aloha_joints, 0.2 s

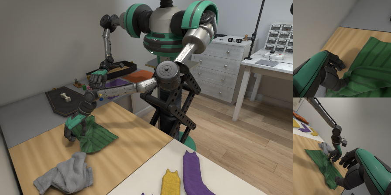R joints -3 90 -42 132 -75 -24 135, 376 -191 903, 48 32 -82, 67 47 57, 34, tips 15 22 125, 21 71 125, 4 71 125, -12 72 122, -27 73 110. L joints 60 6 -75 56 36 -46 33, 594 -61 793, 0 0 -100, -90 43 0, 27, tips 15 -26 125, 21 -68 125, 4 -68 126, -12 -69 122, -28 -71 109. Torso joints 302. Base. Camera 772 616 1330, -59 -63 -50, -71 70 -5
[1.045, 0.097, -1.317, 0.971, 0.636, -0.810, 0.578, 0.29, 0.015, -0.026, 0.125, 0.021, -0.068, 0.125, 0.004, -0.068, 0.126, -0.012, -0.069, 0.122, -0.028, -0.071, 0.109, -0.052, 1.568, -0.736, 2.306, -1.306, -0.417, 2.362, 0.35, 0.015, 0.022, 0.125, 0.021, 0.071, 0.125, 0.004, 0.071, 0.125, -0.012, 0.072, 0.122, -0.027, 0.073, 0.110, 0.302, 0.000, 0.000, 0.000]

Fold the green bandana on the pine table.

[1.055, 0.092, -1.312, 0.966, 0.646, -0.818, 0.568, 0.31, 0.015, -0.025, 0.125, 0.021, -0.069, 0.125, 0.004, -0.069, 0.126, -0.012, -0.070, 0.122, -0.028, -0.072, 0.109, -0.052, 1.568, -0.736, 2.306, -1.306, -0.417, 2.363, 0.35, 0.015, 0.022, 0.125, 0.021, 0.071, 0.125, 0.004, 0.071, 0.125, -0.012, 0.072, 0.122, -0.028, 0.073, 0.110, 0.302, 0.000, 0.000, 0.000]
